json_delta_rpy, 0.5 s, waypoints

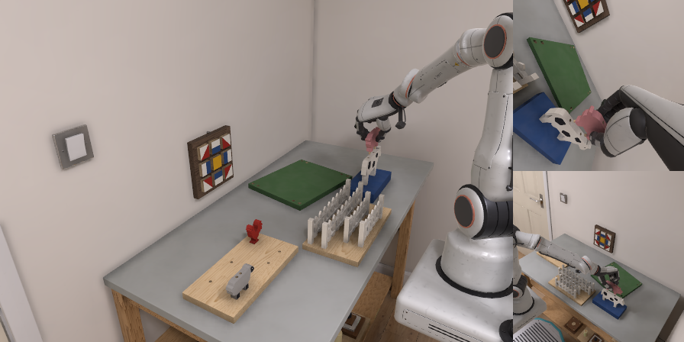R 491 -402 965, 10 -53 -85, 99 11 5, 11, tips 21 51 175, 33 84 178, 8 84 177, -14 61 79, -31 60 72. Base. Camera -3 897 1453, 57 -71 -41, -79 -61 -4

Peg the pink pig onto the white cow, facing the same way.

{"arm": {"position": {"x": 1.8, "y": 0.7, "z": -8.0}, "rotation": {"roll": 0.1, "pitch": -0.8, "yaw": -0.5}, "grip": 0.00, "thumb": {"thumb_x": 3.0, "thumb_y": 32.6, "thumb_z": -13.5}, "index": {"index_x": -2.9, "index_y": -19.5, "index_z": -7.6}, "middle": {"middle_x": -0.7, "middle_y": -16.6, "middle_z": -7.9}, "ring": {"ring_x": -0.5, "ring_y": -0.2, "ring_z": 0.4}, "little": {"little_x": 0.7, "little_y": 0.0, "little_z": 0.0}}, "base": {"forward": 0.0, "left": -0.1, "turn_left": 0.0}}
